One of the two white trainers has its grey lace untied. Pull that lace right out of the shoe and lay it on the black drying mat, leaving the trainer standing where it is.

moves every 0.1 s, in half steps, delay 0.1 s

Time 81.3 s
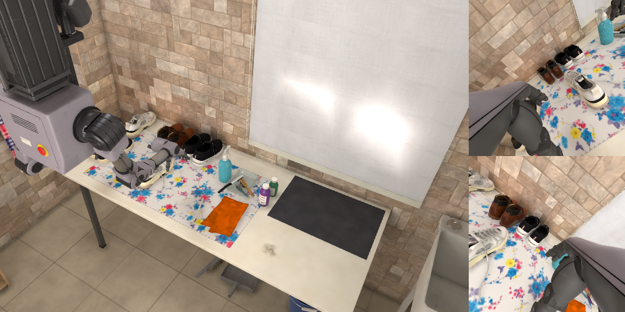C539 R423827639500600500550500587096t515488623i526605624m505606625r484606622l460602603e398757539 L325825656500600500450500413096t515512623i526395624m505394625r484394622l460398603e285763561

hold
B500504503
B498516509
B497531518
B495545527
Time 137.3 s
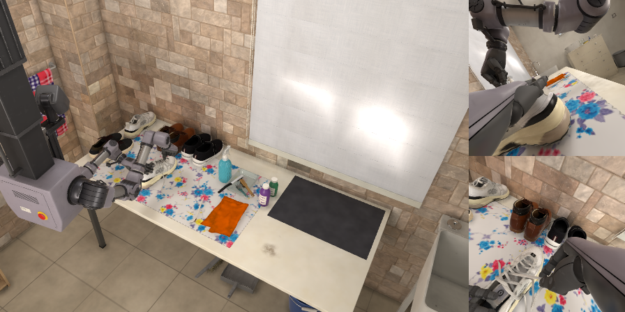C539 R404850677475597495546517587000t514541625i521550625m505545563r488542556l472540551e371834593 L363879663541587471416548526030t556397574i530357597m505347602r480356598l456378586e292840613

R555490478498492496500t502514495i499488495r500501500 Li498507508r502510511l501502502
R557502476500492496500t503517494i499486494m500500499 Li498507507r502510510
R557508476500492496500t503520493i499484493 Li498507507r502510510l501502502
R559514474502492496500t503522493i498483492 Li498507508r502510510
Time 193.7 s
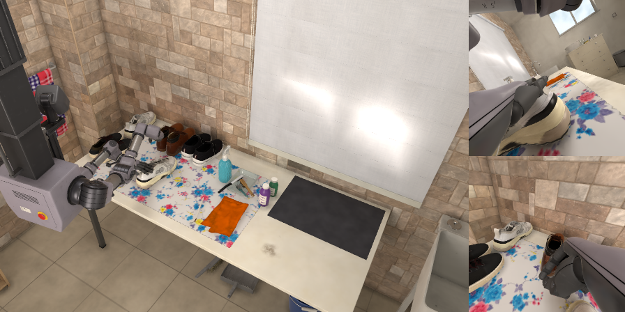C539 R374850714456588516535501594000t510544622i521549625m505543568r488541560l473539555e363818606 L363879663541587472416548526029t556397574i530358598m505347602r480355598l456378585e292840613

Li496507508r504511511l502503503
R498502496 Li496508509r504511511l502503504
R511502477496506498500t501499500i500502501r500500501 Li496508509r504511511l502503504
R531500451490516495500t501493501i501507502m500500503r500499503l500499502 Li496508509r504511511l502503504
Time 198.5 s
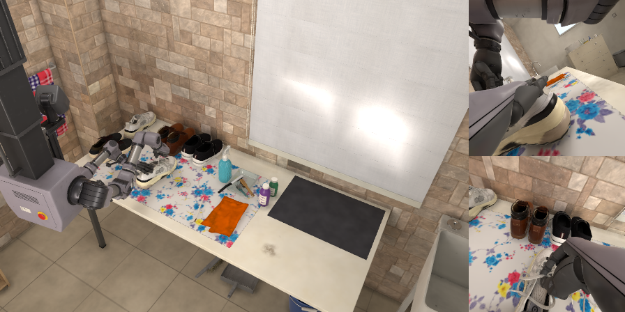C539 R389855685465593504564521574000t515543622i521551623m505545563r488543555l472540550e360834595 L363879663541587471416548526030t556397574i530357597m505347602r480355598l456377585e292840613

Lt498499500i496508508r504511510l503503504
Lt500500501i496507508r504511511l502502503
Lt499500500i496507508r504511511l503503504
Rt501508497i499491496 Lt497499500i496507508r504511511l503503504
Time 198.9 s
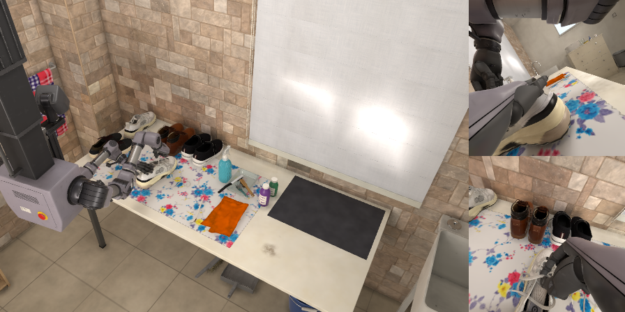C539 R389855685465593504564521574000t515543622i521551623m505545563r488543555l472540550e360834595 L363879663541587471416548526030t557397574i530357597m505347602r480355597l456378585e292840613

Rt502509497 Lt495498500i496507508r504511511l503503504
R494492499500498500500 Lt494498501i496508509r504511511l503503504
R491470507504496500500i499491496 Lt493498500i496508509r504511511l503503504
R487450513508496501500t502509497 Lt495499500i496508509r504511511l503503504
R486444515508496501500i499490496 Li496508509r504511511l503503504
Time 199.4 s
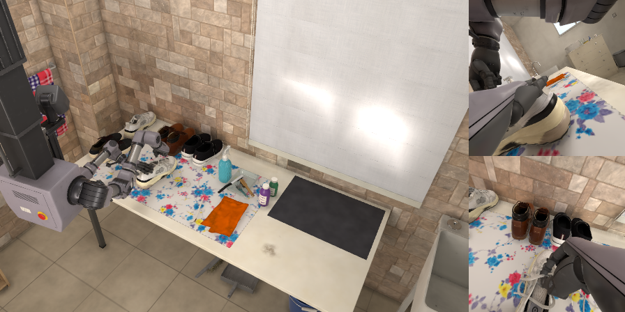C539 R389852686465593505563520575000t514543622i521550623m505545563r488543555l472540550e360833596 L363879663541587471416548526030t556396574i530356596m505347602r480355597l456378585e292840613

R484442516508494499500t502510496 Lt498499500i496508509r504511511l503503504
R486440519508494499500t503510496 Lt499500500i496508509r504511511l503503504
R484438520508494499500i499490495 Li496508509r504511510l503503504
R484438520510490499500 Lt497499500i496508509r504511510l503503504
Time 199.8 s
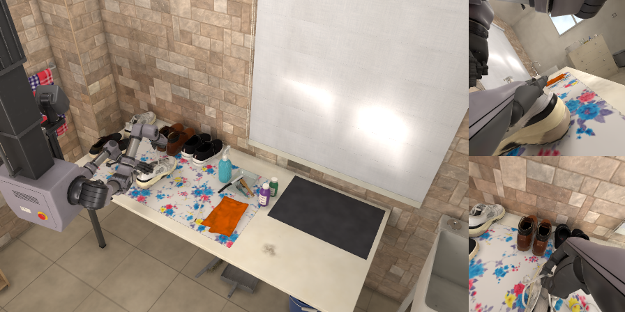C539 R386840690465593509560515578000t514543622i521550623m505545563r488543555l472540550e359828599 L363879663541587471416548526030t556397574i530356596m505347602r480356598l456378585e292840613

R481438522512486497500 Lt499500500i496508509r504511510l503503503
R481438524514486498500 Li496508509r504511510l503503503
R482446520512488497500 Li496508509r504511511l502503503
R489472511508494499500 Lt500500501i496508509r504510511l503503504
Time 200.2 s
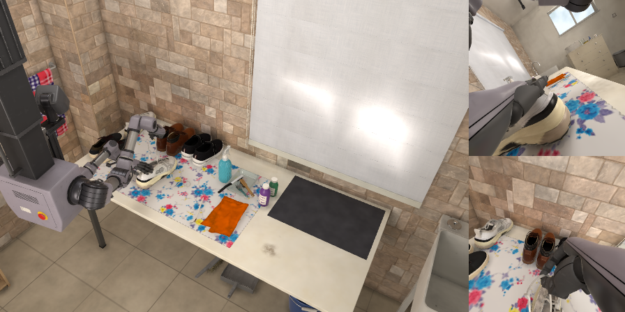C539 R383826695466593514554507584000t514543622i521550623m505545563r488543555l472540550e359822604 L363879663541587471416548526031t557397574i530356596m505347602r480356598l456379586e292840613

R494494501 Lt494497501i496508509r504510511l503503504
Li496508509r504511511l503503504
Lt496499500i496508509r504510510l502502503
Lt495499499i496508509r504510510l502502503
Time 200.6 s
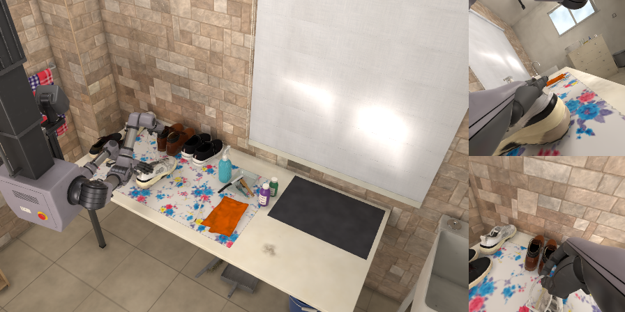C539 R382822697466593517551504586000t514543622i521550623m505545563r488543555l472540550e359820605 L363879663541587471416548526030t557397575i530356596m505347602r480355598l456379586e292840613

Lt495498499i496508509r504510510l502501502
Lt495498500i496509509r504510510l502502502
Lt499500500i496509509r504510510l502502503
Lt497499500i496509509r504510510l502502503
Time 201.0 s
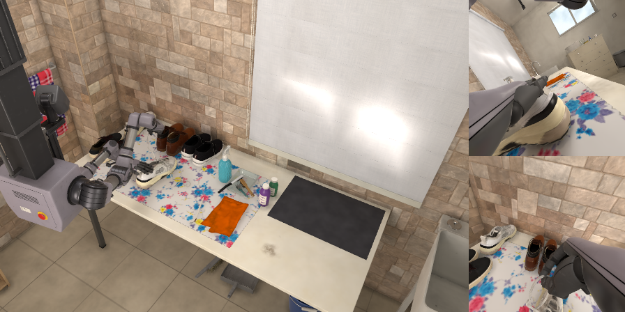C539 R382822697466593517551504586000t514543622i521550623m505545563r488543555l472540550e359820604 L363879663541587471416548526030t556396574i530357597m505347602r480355598l456378585e292840613

Lt495498500i496508508r504510510l502502503
Lt494498500i496508508r504511510l502502503
Lt495498500i496507507r504511510l502502503
Li496507507r504510510l502502503
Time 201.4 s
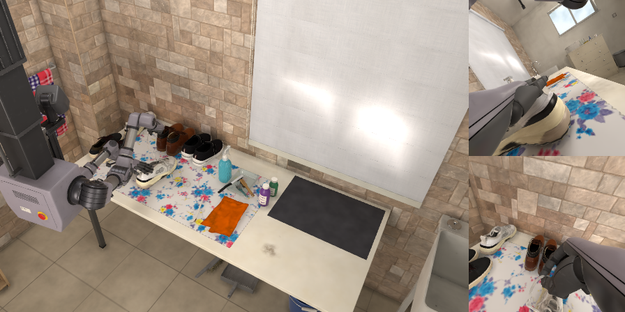C539 R382822697466593517551504586000t514543622i521550623m505545563r488543555l472540550e359820604 L363879663541587471416548526029t556396574i530358598m505347602r480355597l455377584e292840613

Li496507507r504510510l503504504
Li496507507r504511510l503504505
Lt495499501i496507508r504511511l503504504
Li496506507r504511511l503503504
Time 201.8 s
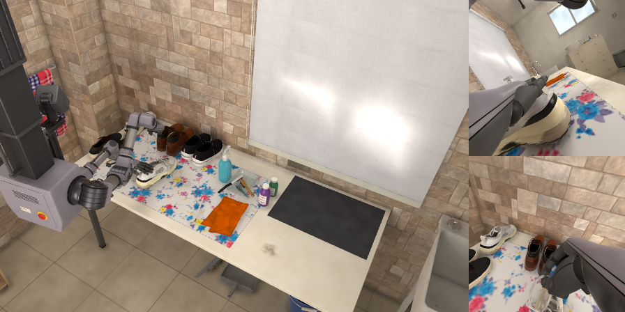C539 R382822697466593517551504586000t514543622i521550623m505545563r488543555l472540550e359820604 L363879663541587471416548526029t556396574i530358597m505347602r480355597l456378585e292840613

Li496506508r504512512l503503504
Li496507508r504511511l503503504
Li496507508r504511511l503503504
Li496508509r504511511l503503503
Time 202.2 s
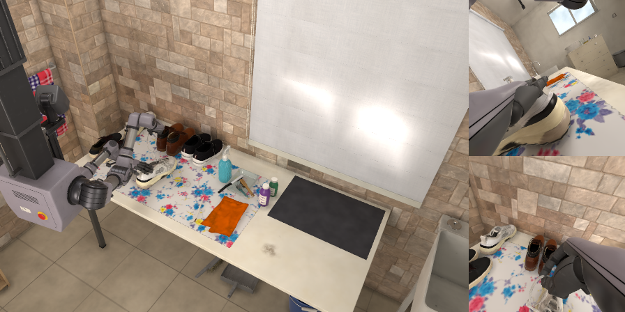C539 R382822697466593517551504586000t514543622i521550623m505545563r488543555l472540550e359820604 L363879663541587471416548526030t556397575i530356596m505347602r480356597l456378585e292840613

Li496508508r504511511l503502503
Li496508509r504511511l503502503
Li496508509r504511511l503503504
Li496507508r504511511l503502503
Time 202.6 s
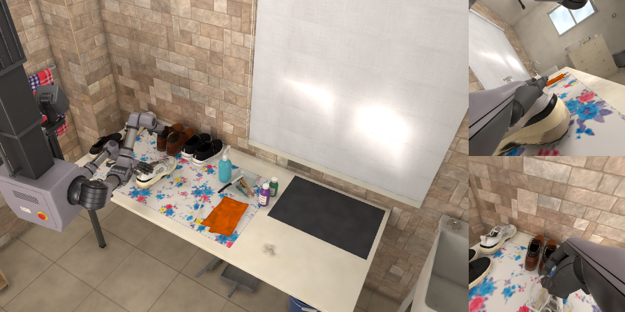C539 R382822697466593517551504586000t514543622i521550623m505545563r488543555l472540550e359820604 L363879663541587471416548526030t556397575i530357597m505347602r480355598l456378585e292840613

Lt495498499i496508509r504510511l502502503
Li496508509r504510511l502502503
Li496508509r504510510l502502503
Li496508509r504512511l503503503
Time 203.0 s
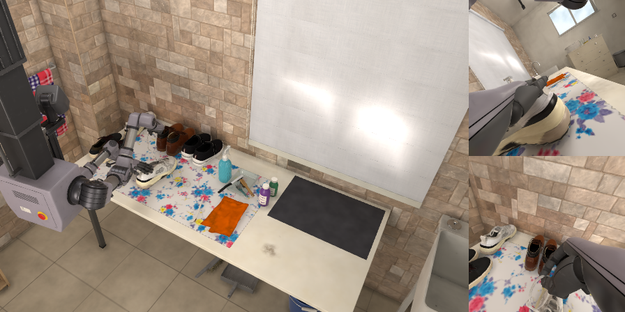C539 R382822697466592517551504586000t514543622i521550623m505545563r488543555l472540550e359820604 L363879663541587471416548526030t556396574i530356596m505347602r480355598l456378585e292840613

Li496508509r504512511l503503503
Li496508509r504510510l503502503
Li496509509r504510510l503503504
Li496509509r504510510l503503504
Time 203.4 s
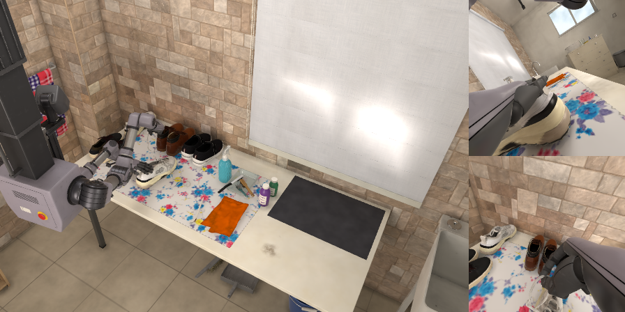C539 R382822697466592517551504586000t514543622i521550623m505545563r488543555l472540550e359820604 L363879663541587471416548526030t556396574i530356596m505347602r480355598l456379586e292840613

Lt495499501i496509509r504510510l503502503
Li496508508r504510510l502502503
Li496507508r504510510l502502503
Li496507508r504510510l503502503
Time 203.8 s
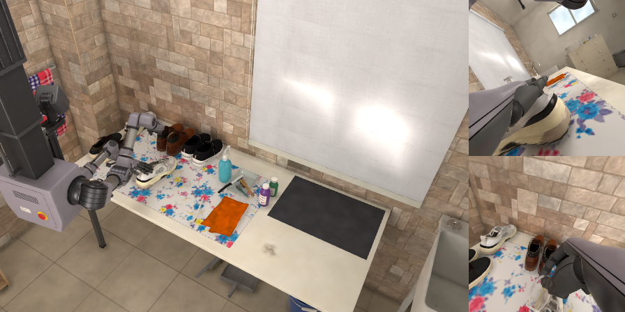C539 R382822697466593517551504586000t514543622i521550623m505545563r488543555l472540550e359820604 L363879663541587471416548526029t556397575i530358598m505347602r480355597l456378585e292840613

Li496507508r504510510l503503504
Li496507508r504510510l503503504
R496508500 Li496508508r504510510l503503504
R489534513502496502500 Li496508508r504510510l503503504
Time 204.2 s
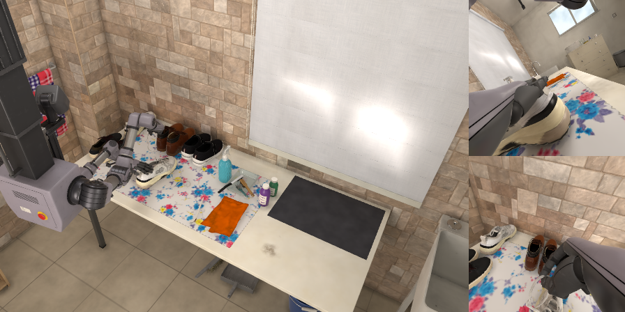C539 R382822697466592517551504586000t514543622i521550623m505545563r488543555l472540550e359820604 L363879663541587471416548526030t556397575i530357597m505347602r480355598l456378585e292840613

R479566528504492504500 Li496508508r504510510l503503504
R476582536506490505500 Lt496498499i496507508r504510510l503503504
R474584537508490505500 Li496507508r504510510l503503504
R474582535507490507500 Li496507508r504510510l503503504
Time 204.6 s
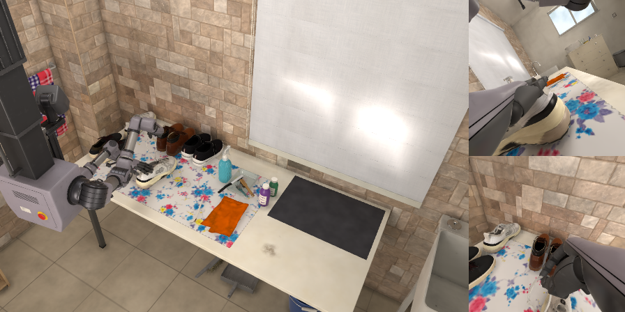C539 R379833702463591517547503588000t514543622i521550623m505545563r488543555l472540550e359822603 L363879663541587471416548526029t556397574i530358598m505347602r480355597l456378585e292840613

R476580534507490507500 Lt495498500i496507508r504510510l503503504
R479574530508492505500t503503499i500497498m500499503r500499502l500499502 Li496507508r504510510l503503504
R481560522508494503500t502490501i501510501m500498507r500499505l501497505 Li496508508r504510510l503503504
R484552514508496501500t502481502i502518502m500499507r501496507l500499506 Li496508509r504510510l503503504
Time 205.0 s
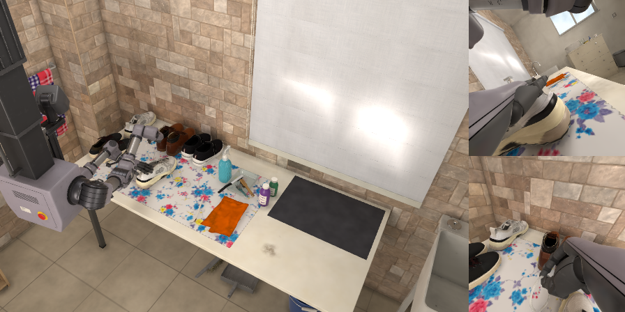C539 R374850711458589518540500592000t514543622i521550623m505544564r488542556l472540551e360823603 L363879663541587472416548526030t556396574i530356596m505347602r480355598l456378585e292840613

R487546509508498497500t501480502i502519503m500500506r500497507l500499507 Lt495499501i496508509r504510510l503503504
R488542503508500497500t500487502m500500506r500500506 Li496507508r504510510l503503504
R488536501506500497500i500504501r500501504l500499503 Li496508509r504510510l503503504
R492520499504500498500 Li496508509r504510510l503503504
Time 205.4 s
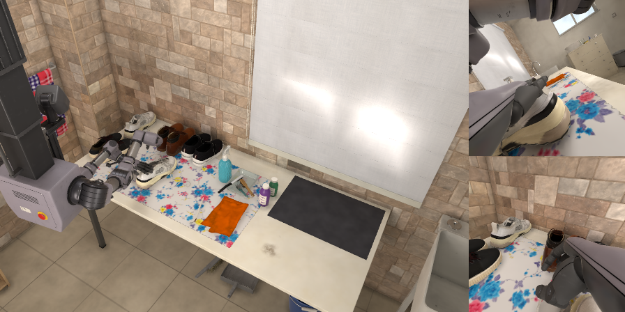C539 R372859713459588522538495592018t515523624i522570626m505543573r489540565l473538559e359825602 L363879663541587472416548526030t556397575i530356596m505347602r480355598l456378585e292840613

R496506500504500498500 Li496508509r504510510l503503504
R507492507511502495500 Li496508509r504510510l503503504
R519478512517502494500 Li496508509r504510510l503503504
R526456505509504493500 Li496508509r504510510l503503504
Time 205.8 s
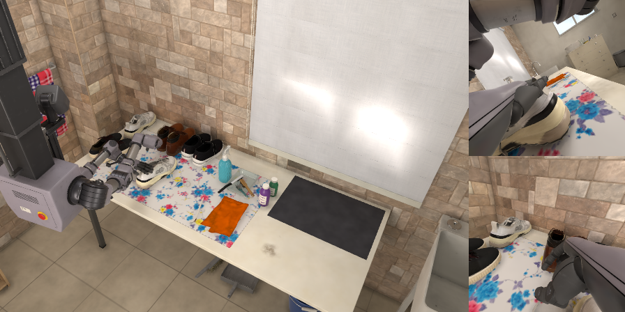C539 R373859715462588528539488591019t515523625i522569626m505543574r489540566l473538560e359826601 L363879663541587471416548526030t556397575i530356596m505347602r480355598l456378585e292840613

R527442489494506495500t500505500i500497500 Li496508509r504510510l503503504
R533446471487508495500t500508500i500494500 Lt495498499i496509509r504510510l503503504
R541466456481508494500t500508499i500493499 Li496509509r504510510l503503504
R555490442479508494500t500507499i500493499 Li496509509r504510510l503503504
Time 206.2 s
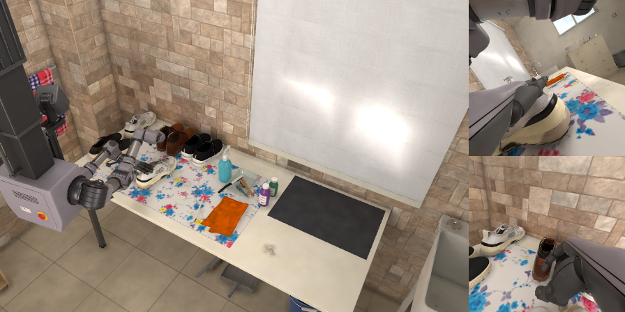C539 R380849712467591526542489590012t515528625i522565626m505543574r489540566l473538560e361825601 L363879663541587471416548526030t556396574i530357597m505347602r480355598l456378585e292840613

R561506434476508495500t500501499i500498499 Lt497499500i496508508r504510510l503503504
R567518425477508493500t500504499i500496499m500500499r500500499l500500499 Li496508508r504510510l503503504
R569518425477508493500t500499500i500500501m500501500r500500499l500500499 Li496508508r504510510l503503504
R569520425477506493500t500502501i500498501m500501500r500500499l500499500 Li496508508r504510510l503503504
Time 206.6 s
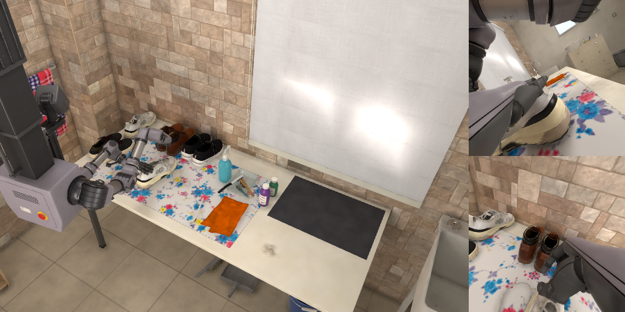C539 R394849698472595514547501588004t515532624i522560625m505543574r489540566l473538559e366830598 L363879663541587472416548526029t556396574i530358598m505347602r480355598l456378585e292840613

R562516432477506493500t500504499i500496499m500500499l500500499 Li496508509r504510509l503503504
R539512454484504496500t500499500i500499500m500499500r500500501l500500501 Lt497500501i496508509r504510509l503503504
Rt500501500i500499500 Li496508508r504510509l503503504
R498502496498500500500t500505499i499494499m500500499r500500499l500501500 Li496507507r504509510l503503503
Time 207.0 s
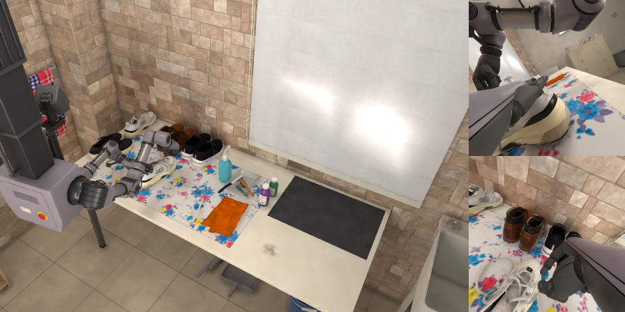C539 R405852687476597504551510585001t515535624i521558625m505544574r489540565l473537559e371832596 L363879663541587472416548526029t556396574i530358598m505347602r480356597l456378585e292840613

Rt500499500i500500501m500501500r500501500l500501500 Lt499500500i496506507r504509510l503503503
Rt500501500i500499500r500501500l500500499 Li496507508r504510510l503503503
Rt499498501i500504501m500500501r500500501l500499500 Lt500499500i496507508r504510510l503503503
R496504498t500500501i500501500 Li496507508r504510510l503502503
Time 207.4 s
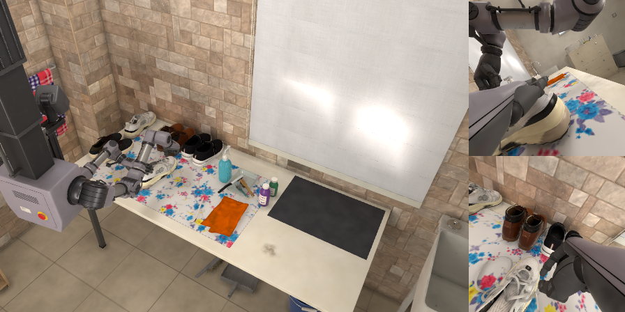C539 R405852686476597503551510585001t515535624i521557626m505544574r489541566l473538559e371832596 L363879663541587471416548526031t556397575i530357597m505347602r480355597l456379586e292840613

R482522502494502503500 Lt494497500i496507508r504510510l503502503
R461546508483506508500 Lt494498499i496507508r504510510l502501502
R455556509481508508500 Lt495499499i496508509r504510510l503502503
R465554506487506505500 Lt495499500i496508509r504510510l503502503
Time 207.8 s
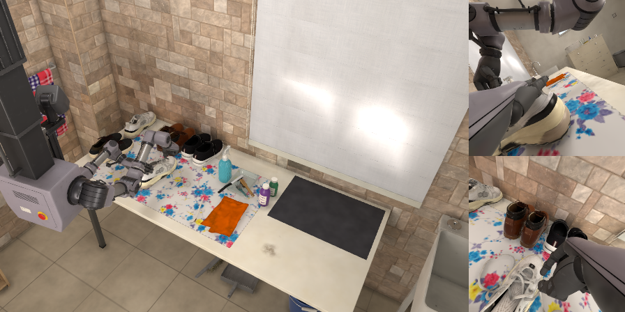C539 R402856687473596498552516584001t515535625i521558626m505544574r489540566l473537559e370830597 L363879663541587471416548526030t557396574i530356596m505347602r480355597l456379586e292840613

R482546502494504503500 Lt494498500i496508509r504510510l503502504
R490540499 Lt499500500i496508509r504510511l503502504
R496530500 Li496508509r504510511l503503504
R496522498 Lt495498500i496508509r504510510l503504504
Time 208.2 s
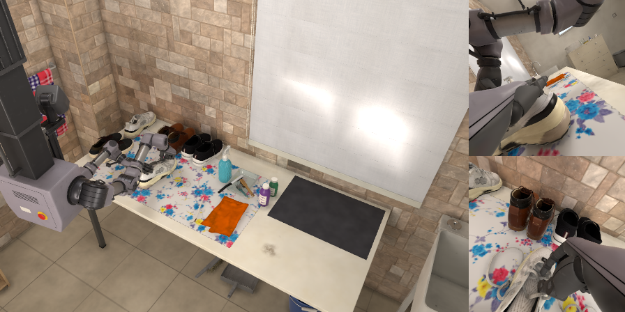C539 R397866689470595493554523581001t516535625i521558626m505544574r489540566l473537559e367830598 L363879663541587472416548526030t556397574i530356597m505347602r480355598l455377584e292840613

R498516496t499500500 Lt500500501i496508509r504509509l503504505
Ri500501500 Li496507508r504509509l503503504
Rt498500500 Lt497499500i496507507r504508508l503504505
Rt498501499i500501500 Lt495498500i496507507r504508508l503503504
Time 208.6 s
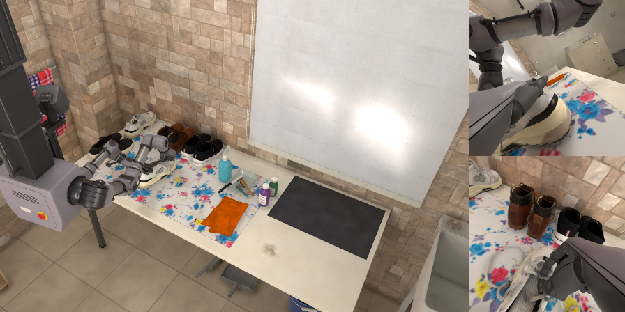C539 R397868689470595493554523581001t516535625i521557625m505544574r489540566l473537559e367830598 L363879663541587472417548527030t557397575i530357597m505347602r480357599l456378585e292840613

Rt499505500i500496501 Li496506507r504508508l503504504
Lt495498500i496506506r504508507l503503503
Rt499505500i500495500 Li496506506r504508507l503504504
Rt499505500i500493499 Li496506506r504507507l503503502
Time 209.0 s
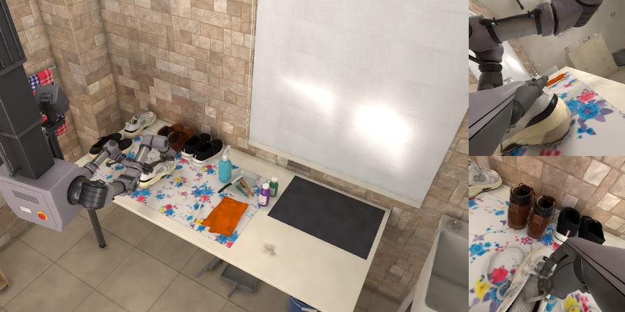C539 R397868689470595493554523581000t516539625i521554626m505544574r489540566l473537559e367830598 L363879663541587473417548527029t557396574i530358598m505347602r480357599l456378585e292840613

Rt499506500i500493498 Lt495499500i496505505r504507507l503503503
R497504494t499507500 Li496505506r504506507l503502501
Rt499508499i500498499 Li496505506r504507507l503502501
Rt499511497i499491497r500500499 Li496505506r504506507l502501500
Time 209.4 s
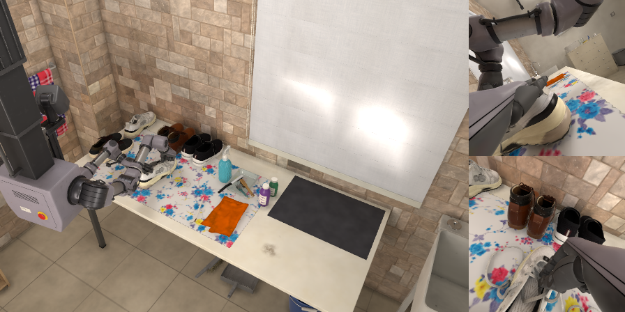C539 R397868689470595493554523581000t516539626i521551626m505544574r489540566l473537559e367830598 L363879663541587473417548527029t556397574i530358598m505347602r480356598l456377585e292840613

Rt501518493i499484493m500500497r500500497l500501498 Lt494498500i496505505r504506507l502501500
Rt502524491i498479490l500500497 Li496505505r504506506l502500498
Rm500500497r500500497 Li496505506r504506506l502500499
Rm500500497r500500497l500500498 Li496505506r504506506l502500498
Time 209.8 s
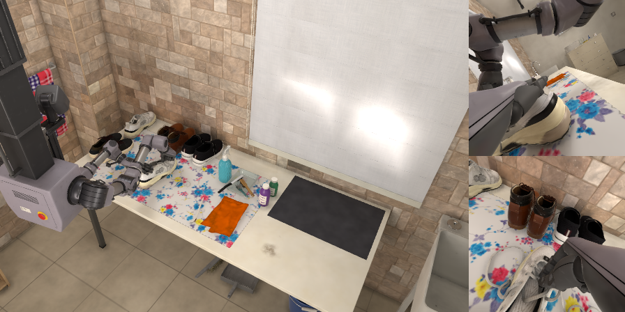C539 R397868689470595493554523581000t516540626i521549625m505544572r489540564l473538557e367830598 L363879663541587472416548527029t556396574i530358598m505347602r480355598l455376583e292840613

Rt502523491m500500497l500500498 Li496505506r504507507l502500499
Rm500500497r500500497l500500498 Lt494498501i496505506r504507507l502500498
Rm500500497r500500497l500500498 Li496506507r504507507l502500498
R503496494m500500497l500501498 Lt495499501i496506507r504507508l502499497
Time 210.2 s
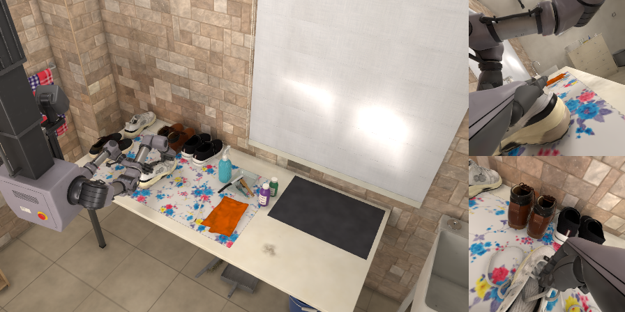C539 R397868689470595493554523581000t515540626i521550625m505544568r489540561l473537555e367830598 L363879663541587472416548526030t556396574i530356596m505347602r480355597l455375581e292840613

R507484493m500500497r500501497l500501498 Lt495499500i496506507r504508508l502499497
R511472493m500500497l500501498 Li496506507r504508509l502499497
R513466493 Li496507508r504508509l502499497
R511476493m500501498r500501499l500501499 Lt494498500i496507508r504508509l502499497
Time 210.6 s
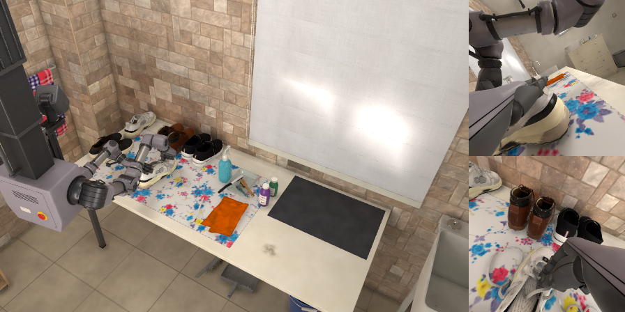C539 R398865688470595493554523581000t516541626i521550625m505544565r488541557l473538552e368829598 L363879663540587471416548526031t556397575i530356596m505347602r480355597l455374580e292840613

R503490494t502519493i499483492 Lt495498500i496507508r504508509l502499496
Rt501514496i499488495m500501499r500501499l500501499 Li496507508r504509509l502499496
Rt501513496i499489495 Lt494497499i496507508r504509509l502499496
R498500498r500501500l500501500 Lt495498499i496508509r504509509l502499497
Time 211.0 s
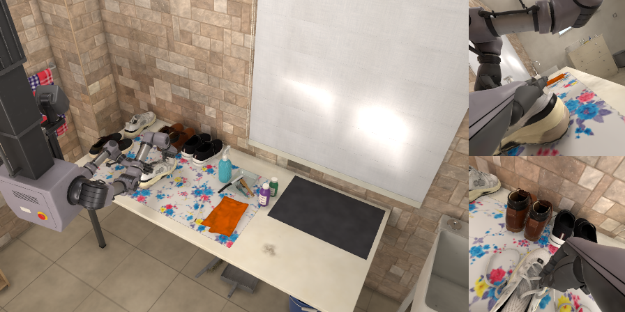C539 R399862688470595493554523581000t514541626i521550625m505545563r488542556l472540551e369829598 L363879663540587471416548526030t556397575i530356596m505347602r480354596l455373579e292840613

Rm500500501 Li496508509r504509510l502499497
Li496508509r504509510l502499497
Lt497499500i496509509r504510510l502499497
Lt498500501i496509510r504510510l502499497
R502502496500498500500 Li496508509r504510511l502499497
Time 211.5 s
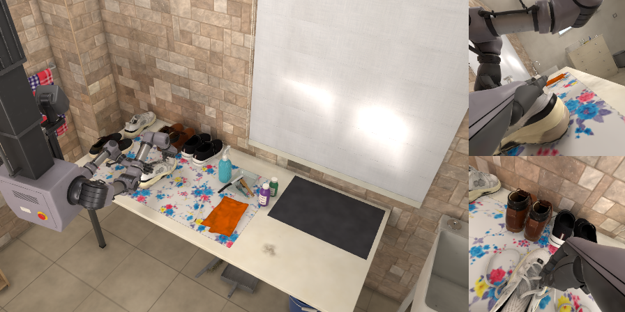C539 R399862688470595493554523581000t514542625i521550625m505545564r488543556l472540551e369829598 L363879663540587471416548526029t556396573i530357596m505347602r480354596l455373579e292840613

R515504494502492498500 Li496509510r504510511l502499497
R527510491504486496500 Li496509510r504511511l502499497
R529516489505482494500 Lt498499500i496509510r504510510l502499497
R523516490505484494500t502513496i499487495 Li496509510r504510510l502499497
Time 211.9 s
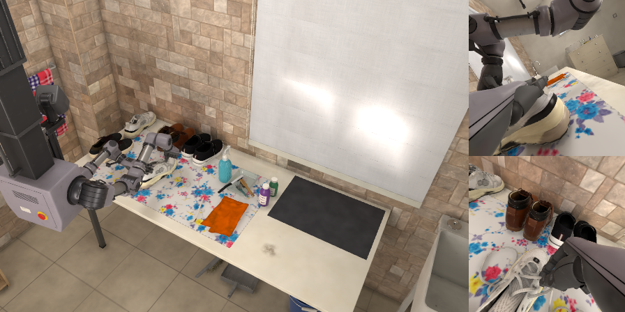C539 R404863687473596493547520586000t514542625i521550625m505545564r488543556l472540551e372830597 L363879663541587471416548526030t556397574i530356596m505347602r480355597l455373579e292840613

R513510495t502515495i499486494 Li496509510r504511511l502499496
R504504496500498498500t502516494i499484493m500500499 Lt497499500i495509510r505511511l502499496
Rt503519493i499482492 Lt495498500i495510511r505511511l502499496
Rt503520492i499481491 Li495510511r505511511l502499496
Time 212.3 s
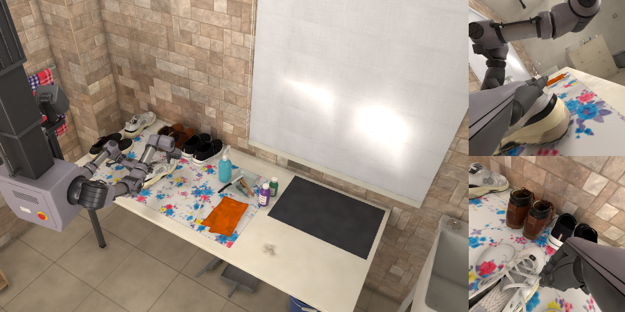C539 R406864686475597493544518588000t514542625i521550625m505545563r488543556l472540551e373830596 L363879663541587471416548526030t556397574i530356596m505347602r480355597l455373579e292840613

Rt503522492i498479490 Li495510511r505511511l502499496
Li495510511r505511511l502499496
Li495510511r505511511l502499496
Rt503522492i498481491 Li495511511r505511511l502499496
Rt503513495i499489495m500499502r500499502l500499501 Li495511511r505512512l502499496
Rt502497498i501506500m500499506r500499505l500499504 Lt495499500i495511511r505512512l502499496
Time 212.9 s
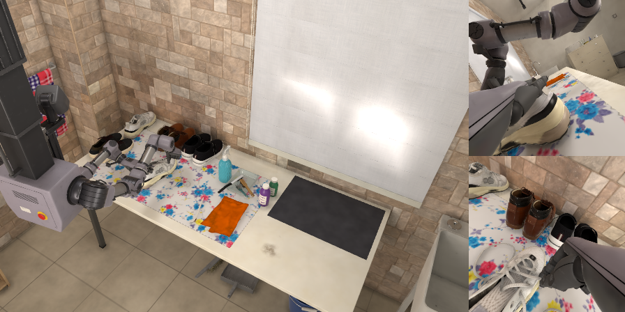C539 R406864686475597493545518588000t514541626i521548625m505545563r488543556l472540551e373830596 L363879663541587471416548526030t556396574i530357597m505347602r480355597l455373579e292840613

Rt502488499i502517501m500498508r500497507l501498508 Li495510510r505512512l502499496
Rt502484500i502521502m500499508r500498507 Li495510510r505512512l502499496
Rt501486500i502518500m500500506r500499505 Li495510510r505512512l502499496
Rt500494500i501509499r500500503 Lt494498500i495510510r505512512l502499496
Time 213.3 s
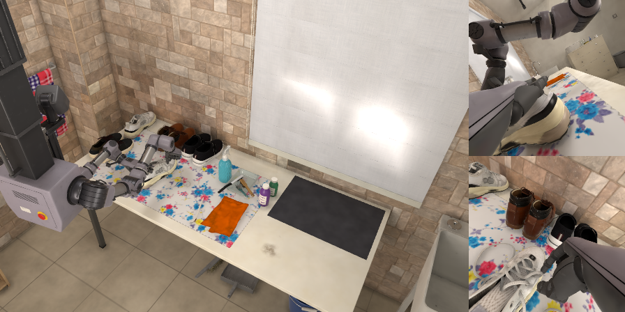C539 R406864686475597493545518588010t516529625i522565626m505543572r489540564l473538559e373830596 L363879663541586471416548526029t556397574i530358598m505347602r480355597l455373579e292840613

Ri500500499 Li495509510r505512512l502499496
R498502498502500498500i500497500 Li496509510r505512512l502499496
R500498502515500494500 Li496509510r505512512l502499496
R504490504527500491500 Li495509510r505512512l502499496
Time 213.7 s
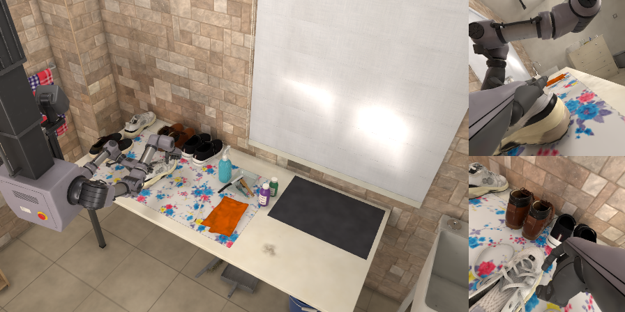C539 R406864687477597497545513588015t516526625i522567625m505543574r489540566l473538559e373832595 L363879663541586471416548526030t556397574i530356596m505347602r480355597l455373579e291840613

R504480502525502491500 Li495510510r505512512l502499496
R502466502517504494500t499502500 Li495510510r505512512l502499496
R488454497500504504500t500505500i500496500 Li495510510r505512512l502499496
R481448488485504512500t500505500 Li495509510r505513512l502499497
